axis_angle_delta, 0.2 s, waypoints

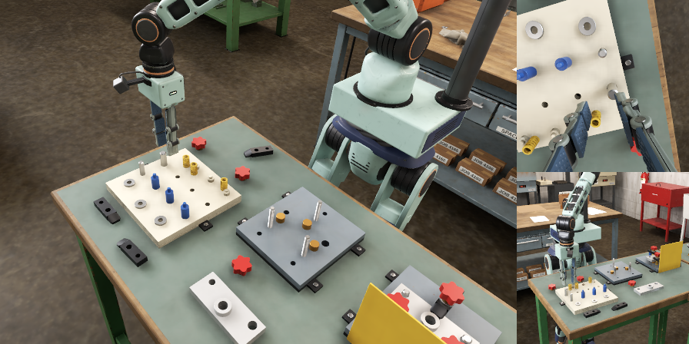R 506 -261 960, -1 1 -100, -1 -100 -1, 36. Base. Camera 907 434 1543, -55 -53 -65, -73 68 7

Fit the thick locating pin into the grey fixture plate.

position: 0.3 -1.4 -0.2; rotation: -0.79 -0.61 -0.05 0.4
base: 0.0 0.0 0.0
